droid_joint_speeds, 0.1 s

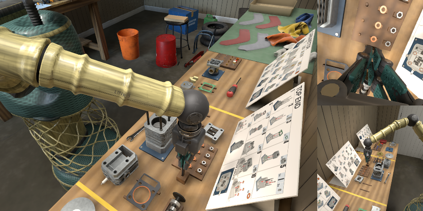R joints 137 31 26 89 -45 -64 128, 819 -314 95, 0 0 -100, 97 -23 0, 5. Torso joints 463. Base. Camera 877 -678 655, -27 70 -66, 94 33 -4

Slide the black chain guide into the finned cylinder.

[0.13, -0.03, -0.01, -0.04, 0.09, -0.13, -0.05, 1.00, -0.001, 0.000, 0.000, 0.00]
